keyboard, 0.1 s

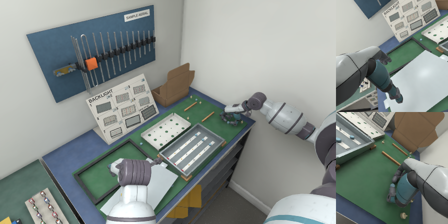R 404 922 965, 0 100 -1, -78 0 63, 8, tips 24 38 133, 26 78 136, 9 54 92. L -162 772 449, 0 100 1, 71 0 -70, 119, tips 21 14 152, 30 -130 154, 6 -130 154. Base. Camera 1783, 1 65 76, 100 -1 0

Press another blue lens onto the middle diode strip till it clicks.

R> x6 index 0 -1 0
